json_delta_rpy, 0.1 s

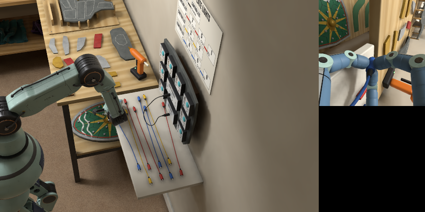R 458 268 826, 2 86 -50, 49 43 76, 9, tips 0 -13 131, 10 6 131, -11 7 131. Base. Camera 168 -1186 2425, 24 63 -74, 95 -31 5

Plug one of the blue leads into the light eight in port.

{"arm": {"position": {"x": -3.4, "y": -13.1, "z": 18.9}, "rotation": {"roll": -0.8, "pitch": 1.2, "yaw": 0.4}, "grip": 0.00, "index": {"index_x": -0.9, "index_y": -0.6, "index_z": -0.4}, "middle": {"middle_x": 1.7, "middle_y": -0.4, "middle_z": -0.6}}}
